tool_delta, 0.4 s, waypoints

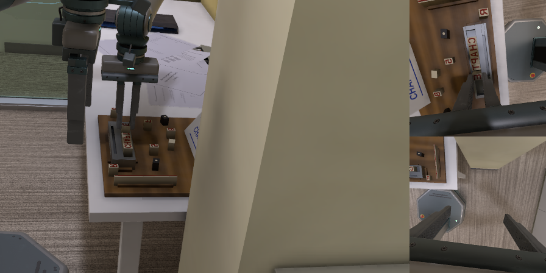R -151 413 827, 0 100 0, 10 0 -100, 128. L -112 614 1223, 0 100 0, -98 0 -20, 20. Camera 686, 6 45 89, 99 -13 0

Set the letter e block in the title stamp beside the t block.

R500500500 L501499507500500500495
